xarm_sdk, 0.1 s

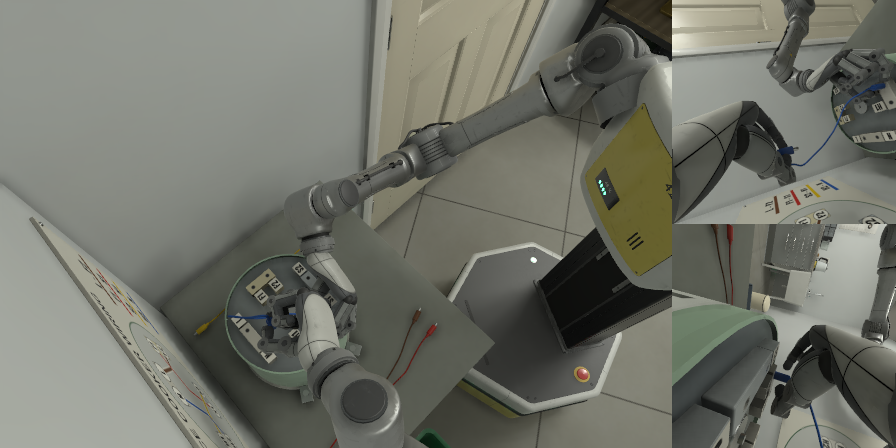R 687 64 922, 57 70 -43, -77 63 2, 15, tips 16 29 122, 18 72 123, 7 48 75, -11 45 67. L 757 85 1129, 77 -35 -53, 41 91 0, 0, tips 18 -38 121, 19 -61 123, 7 -49 68, -11 -47 60. Base. Camera 682 291 1820, -7 -44 -90, -98 21 -2
right.set_servo_cartesian([686.6, 63.5, 921.9, 177.1, 64.6, -132.0])
right.set_gripper_position(119)
right.move_thumb(16.2, 29.1, 122.1)
right.move_index(17.6, 71.9, 123.5)
right.move_middle(7.0, 47.8, 74.8)
right.move_ring(-10.7, 45.2, 66.6)
left.set_servo_cartesian([757.3, 84.9, 1128.7, -179.9, 58.0, 156.1])
left.set_gripper_position(4)
left.move_thumb(17.7, -38.3, 121.4)
left.move_index(19.0, -61.3, 123.2)
left.move_middle(7.4, -48.7, 67.6)
left.move_ring(-11.1, -46.7, 60.2)
base.move(0.0, 0.0, 0.0)

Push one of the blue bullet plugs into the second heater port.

right.set_servo_cartesian([686.7, 63.1, 921.8, 177.1, 64.6, -132.0])
right.set_gripper_position(105)
right.move_thumb(15.9, 29.7, 122.3)
right.move_index(17.4, 70.8, 124.1)
right.move_middle(7.0, 47.5, 79.1)
right.move_ring(-10.7, 43.5, 71.0)
left.set_servo_cartesian([757.4, 84.7, 1128.6, -179.9, 58.0, 156.1])
left.set_gripper_position(0)
left.move_thumb(14.7, -45.3, 119.4)
left.move_index(19.9, -55.1, 120.3)
left.move_middle(7.4, -48.2, 68.3)
left.move_ring(-11.1, -46.3, 59.8)
